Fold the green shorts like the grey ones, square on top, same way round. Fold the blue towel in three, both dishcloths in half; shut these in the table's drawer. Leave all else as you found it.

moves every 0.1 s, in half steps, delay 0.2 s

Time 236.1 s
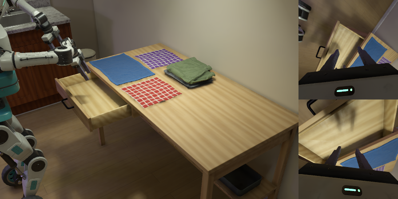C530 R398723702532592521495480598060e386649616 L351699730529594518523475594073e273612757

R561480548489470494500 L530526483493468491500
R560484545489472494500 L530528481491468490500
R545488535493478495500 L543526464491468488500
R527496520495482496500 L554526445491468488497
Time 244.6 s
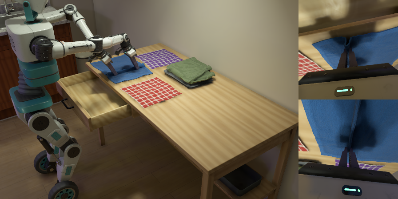C530 R472738754533592520449500586007e417661675 L435738731539589523449500586007e366637762

hold
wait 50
R499498497 L498496499e498488499
R497490497 L496490499
R497484497500500500495 L499484497500500500495
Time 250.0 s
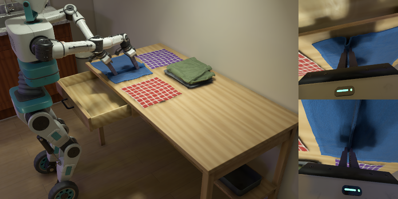C530 R472738754533592520449500586007e418661674 L435738731539589523449500586007e366637761

R497480497 L499480497
R497480497 L499480497
R494480498 L496480499
R493472495499500502500 L492470497499500502500
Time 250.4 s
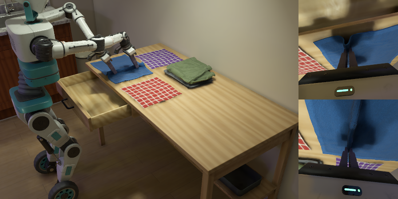C530 R471734753533592520449500586004e421658671 L434734731539589523449500586007e365633762

R488460493e517470487 L488460493
R486454493497500503500 L486454493499500502500
R486454493 L486454493499500502500
R486456493 L486456493499500504500
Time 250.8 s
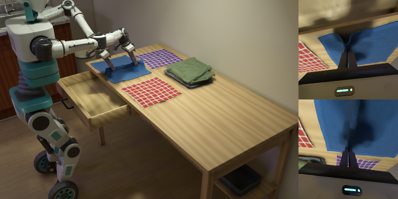C530 R469727752533593519449500586004e423655669 L432727730538590523449500586005e364630763

R486454491499500502500 L486456493
R484454492499500504500 L486454493499500502500
R486456493 L486456493e484466503
R486456493499500502500 L486456493499500504500
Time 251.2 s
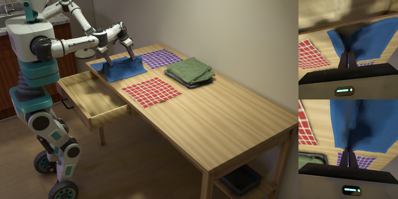C530 R466716750531593518449500586004e427648665 L429716728536591522449500586005e360622764

R484454492499500504500 L486454493
R482450491497500503500e501468496 L482450491499500504500
R479448488496500505500e501464492 L478448490497500503500
R477446487496500505500 L477446487497500503500
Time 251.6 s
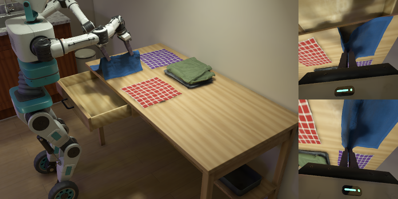C530 R463707748529594518449500586004e428644663 L426707727535591521449500586005e358617765

R477446487496500505500 L477446487498500506500
R479446488498500506500 L479446486498500506500
R479446488498500506500 L479446488498500506500
R479446486496502505500 L477446487
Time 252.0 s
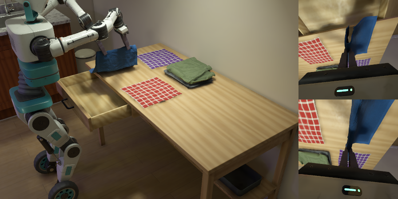C530 R457694745525596515449500586004e428635661 L421694724532593519449500586005e352610766

R477446487496500505500 L477446487499500504500
R476446489496500505500 L477448487498500506500
R477446487496502505500 L479446488498500506500
R477444481498506506500e494466494 L474444489498504506500
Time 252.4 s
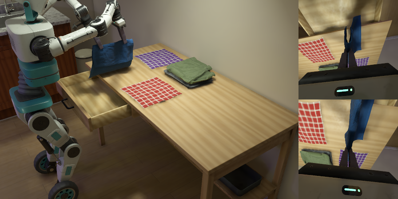C530 R453683743522597513449500586004e428631660 L416683721530594518449500586005e349606766

R476444472497510508500e496464488 L471444487498510506500
R477444468495512507500 L469444487499512504500
R477444470495512507500 L469444487499512504500
R477444470495512507500 L469444487498512506500
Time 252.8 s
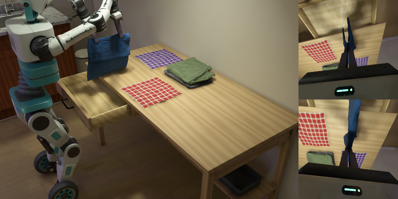C530 R448671738519598510453500588004e426624659 L411671718527595515453500588005e345601766

R479448471495512507500 L471448485498512506500
R488468481498508506500 L482468491499508504500
R496488494499504502500
hold
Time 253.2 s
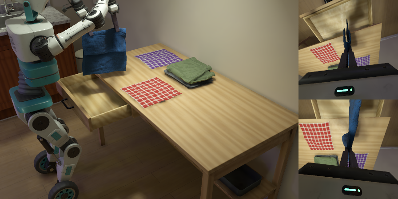C530 R443660732515599506461500592004e425618657 L404659715526596511461500592005e341597767

L500502500500502500500
hold
hold
hold
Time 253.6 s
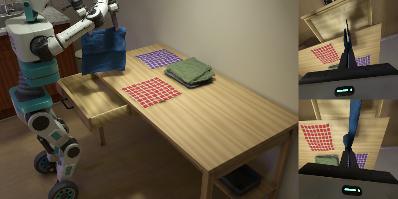C530 R443659732514599506461500592004e425617657 L404659715525596511461500592005e340597767

R497500484499510502500 L494498498500510500500
R493496468499520502500 L489496496499520502500
R491494461499524502500 L487494495499524502500e489502513
R491494461499524504500e506482466 L485496495499524502500
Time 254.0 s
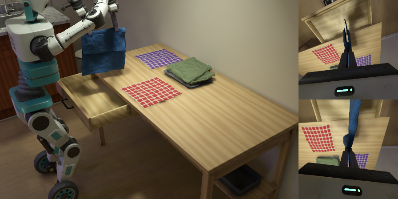C530 R443659729514599505466500594004e425617656 L403659715526596509466500594005e340597768

R490496462499524504500e502476465 L484496496499524502500
R490494462499524504500e504482465 L485496495499524502500
R490496462499524504500e503482467 L487494495499524502500
R490496462499524504500e500478466 L487494495501524503500
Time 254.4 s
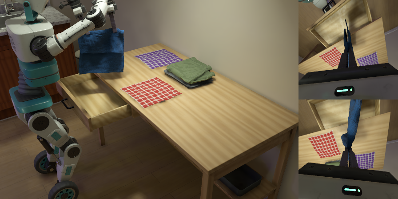C530 R441658721513599503483500599004e427614649 L400658714526597504483500599005e338598771

R492494463499524504500e500484466 L484496496501524503500
R491494461499524504500 L486496497499524502500
R488498462499524502500 L491498497499524502500
R488500462499524502500 L493500495499524502500
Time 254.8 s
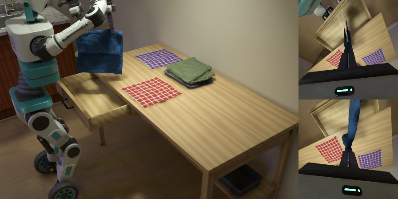C530 R439657713511599500500500600004e428610641 L397657713525597500501500600005e337600773

R486500461499526502500 L496500494499526502500
R486498461499526502500 L498500495501526503500
R486498461500526500500e497484463 L498500495501524503500
R486500461499526502500e491476461 L498500495500526500500
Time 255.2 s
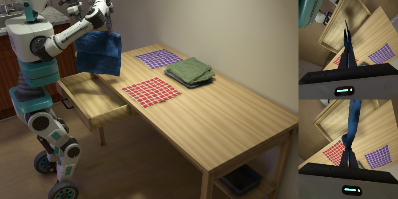C530 R436657704510599498519500598004e430610634 L396657712523597495519500598004e337603775

R486500461499524502500e493482461 L497500497500526500500
R486500461499524502500e497492463 L497500497500526500500
R486500461499526502500 L496500494500524500500
R486500461499526502500 L496500494501524503500
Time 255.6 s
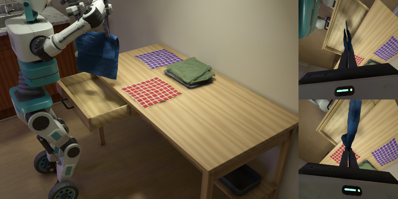C530 R434657696509600497536500593004e429606625 L395657711521597491537500593004e338605777

R484500467499524502500 L499500497501524503500
R485500471500522500500 L505502498500524500500
R485500476500522500500 L508502496500522500500
R484502475501522503500 L506502496500522500500
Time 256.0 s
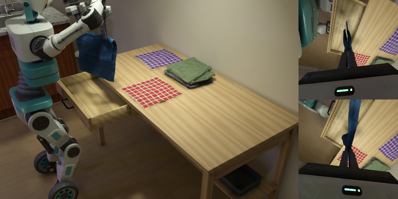C530 R430657687508600495555500584004e428606617 L395657710519597488555500584004e339608778

R484504473501522503500 L506502496502522501500
R484502473500522500500 L507502498502522501500
R484500475500522500500e491492478 L507502498500522500500
R484500475499522502500 L505502498500522500500
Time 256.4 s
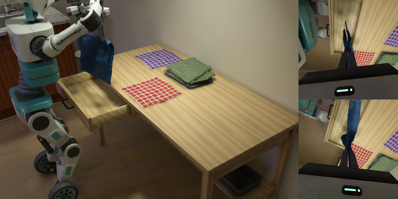C530 R427658682506600495566499575004e428606613 L396657709516598486566500575004e341610777

R485502476499522502500 L506502496500522500500
R485502476499522502500 L506502496502522501500
R484502475500522500500 L505502498502522501500
R485502476500522500500 L505502498500520500500
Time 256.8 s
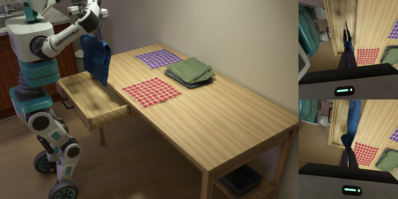C530 R424658677505600494577500564004e426605608 L397658709514598483577500563004e344612777

R490500486 L503502499500514500500
R498500495499504502500
hold
hold
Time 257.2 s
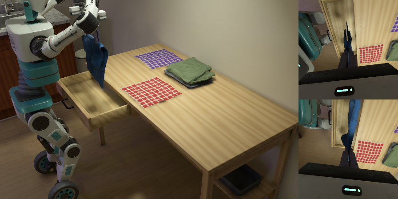C530 R421658673504600494584500554004e426606603 L398658708511598482584500554004e346614776

R500500500
hold
hold
hold
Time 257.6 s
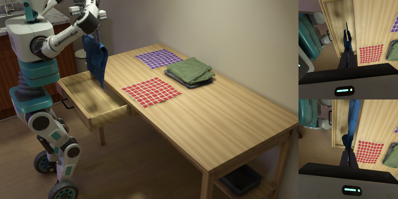C530 R421658673504600494584500554004e426606603 L398658708511598482584500554004e346614776

hold
hold
hold
hold
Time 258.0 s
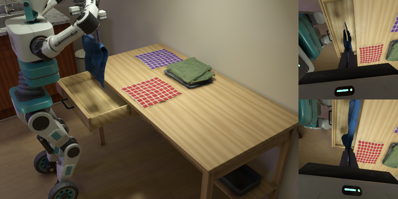C530 R421658673504600494584500554004e426606603 L398658708511598483584500554004e346614776

hold
hold
hold
hold
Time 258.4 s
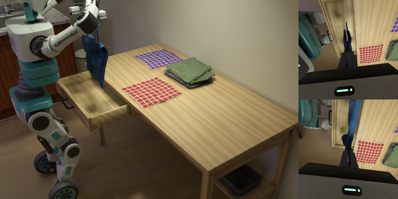C530 R421658673504600494584500554004e426606603 L398658708511598483584500554004e346614776

hold
hold
hold
hold
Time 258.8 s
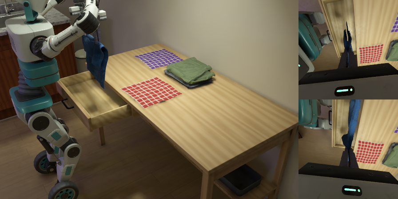C530 R421658673504600494584500554004e426606603 L398658708511598482584500554004e346614776

hold
hold
hold
hold
